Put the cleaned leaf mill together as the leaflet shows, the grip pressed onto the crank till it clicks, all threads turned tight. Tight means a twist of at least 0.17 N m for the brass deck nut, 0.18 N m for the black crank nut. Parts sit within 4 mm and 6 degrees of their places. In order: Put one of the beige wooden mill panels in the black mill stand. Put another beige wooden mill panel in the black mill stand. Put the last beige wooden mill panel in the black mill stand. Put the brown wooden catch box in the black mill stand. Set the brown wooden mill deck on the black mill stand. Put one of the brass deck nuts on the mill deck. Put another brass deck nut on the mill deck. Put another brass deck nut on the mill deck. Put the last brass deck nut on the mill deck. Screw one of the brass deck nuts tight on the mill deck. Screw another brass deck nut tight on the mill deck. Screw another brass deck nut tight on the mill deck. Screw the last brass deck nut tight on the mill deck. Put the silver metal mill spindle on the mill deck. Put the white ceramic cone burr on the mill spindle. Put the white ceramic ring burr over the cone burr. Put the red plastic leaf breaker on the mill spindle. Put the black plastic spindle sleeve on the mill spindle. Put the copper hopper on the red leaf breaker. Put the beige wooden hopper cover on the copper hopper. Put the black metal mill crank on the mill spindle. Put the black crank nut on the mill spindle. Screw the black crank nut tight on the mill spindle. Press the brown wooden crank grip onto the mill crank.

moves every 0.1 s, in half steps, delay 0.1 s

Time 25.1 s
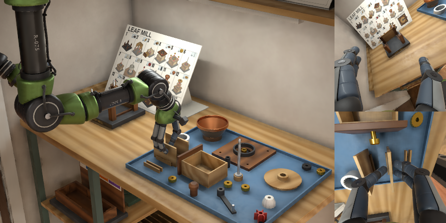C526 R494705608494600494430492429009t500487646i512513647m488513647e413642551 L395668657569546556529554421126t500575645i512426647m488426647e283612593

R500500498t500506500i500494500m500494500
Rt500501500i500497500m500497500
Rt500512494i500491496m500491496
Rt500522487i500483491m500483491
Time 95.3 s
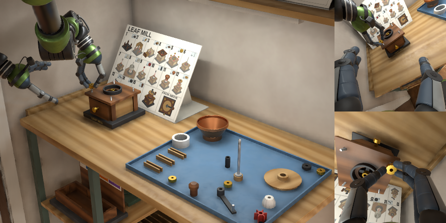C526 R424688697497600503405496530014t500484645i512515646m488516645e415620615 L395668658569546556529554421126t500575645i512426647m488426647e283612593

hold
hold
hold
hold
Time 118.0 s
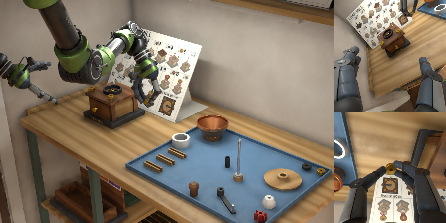C526 R474690676497600502414496550014t500484645i512515646m488515646e434627604 L395668658569546557529554421126t500575645i512426647m488426647e283612593

R439452636502462502500
R451474601502472500500
R468500565502480500500
R483512530
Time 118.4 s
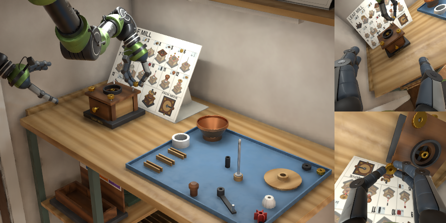C526 R465684696496600501406496533014t500484645i512515646m488515646e432617618 L395669658569546556529554421126t500575645i512426647m488426647e283612593

hold
hold
hold
hold
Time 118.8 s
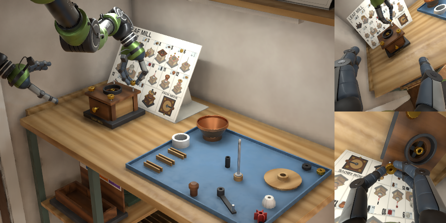C526 R463686699496600502405495530014t500484645i512515646m488515646e432616619 L395668658569546556529554421126t500575645i512426647m488426647e283612593

R500498498
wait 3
R502496496
hold
R502498496
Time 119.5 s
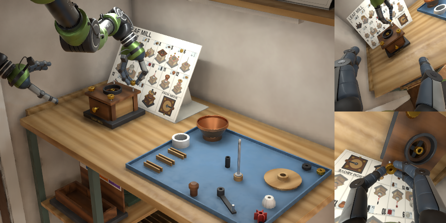C526 R463685699496600502405495530014t500484645i512515646m488515646e432616619 L395668658569546556529554421126t500575645i512426647m488426647e283612593

hold
hold
R499504494
R499508494498500500500
R499510492
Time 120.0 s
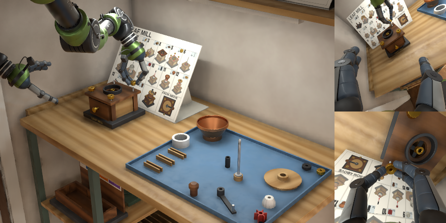C526 R463686699496600502405495530014t500484645i512515646m488515646e432616619 L395668658569546556529554421126t500575645i512426647m488426647e283612593

R499510494
R500510496
R500512496
hold
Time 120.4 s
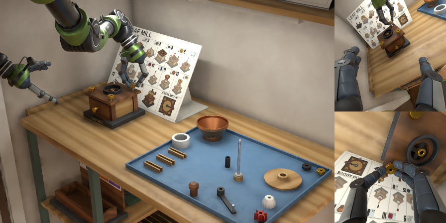C526 R463688698496600501405496530014t500484645i512515646m488515646e432615620 L395668658569546556529554421126t500575645i512426647m488426647e283612593

hold
R500502498
hold
hold
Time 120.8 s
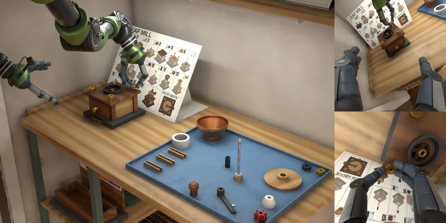C526 R463689698496600501405496530014t500484645i512515646m488515646e432615620 L395669658569546556529554421126t500575645i512426647m488426647e283612593

hold
R500504496
R500508496
R500508496
hold
